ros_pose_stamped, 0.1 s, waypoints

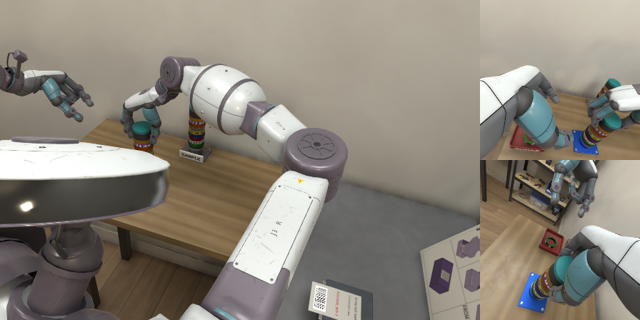R 650 360 166, -1 -1 -100, -16 99 -1, 49, tips 21 23 153, 31 93 155, 5 92 155. L 567 508 231, 36 -61 -71, -84 -54 4, 44, tips 22 -14 153, 21 -102 155, 8 -54 92. Camera 16 -301 792, 71 36 -61, 53 -84 12
right_pose: {position: {x: 0.6502, y: 0.3602, z: 0.1660}, orientation: {x: 0.079, y: -0.997, z: 0.004, w: 0.003}}
right_gripper: {position: 0.0491}
right_thumb: {thumb_x: 0.0210, thumb_y: 0.0227, thumb_z: 0.1533}
right_index: {index_x: 0.0305, index_y: 0.0926, index_z: 0.1545}
right_middle: {middle_x: 0.0052, middle_y: 0.0919, middle_z: 0.1545}
left_pose: {position: {x: 0.5672, y: 0.5075, z: 0.2313}, orientation: {x: 0.815, y: -0.436, z: 0.326, w: 0.201}}
left_gripper: {position: 0.0435}
left_thumb: {thumb_x: 0.0219, thumb_y: -0.0142, thumb_z: 0.1532}
left_index: {index_x: 0.0212, index_y: -0.1022, index_z: 0.1549}
left_middle: {middle_x: 0.0084, middle_y: -0.0541, middle_z: 0.0924}

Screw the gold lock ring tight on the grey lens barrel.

right_pose: {position: {x: 0.6505, y: 0.3599, z: 0.1666}, orientation: {x: -0.200, y: -0.980, z: 0.001, w: 0.004}}
right_gripper: {position: 0.0346}
right_thumb: {thumb_x: 0.0234, thumb_y: 0.0482, thumb_z: 0.1482}
right_index: {index_x: 0.0297, index_y: 0.0764, index_z: 0.1516}
right_middle: {middle_x: 0.0059, middle_y: 0.0835, middle_z: 0.1526}
left_pose: {position: {x: 0.5675, y: 0.5077, z: 0.2307}, orientation: {x: 0.814, y: -0.437, z: 0.325, w: 0.200}}
left_gripper: {position: 0.0437}
left_thumb: {thumb_x: 0.0214, thumb_y: -0.0143, thumb_z: 0.1532}
left_index: {index_x: 0.0212, index_y: -0.1020, index_z: 0.1549}
left_middle: {middle_x: 0.0084, middle_y: -0.0545, middle_z: 0.0921}
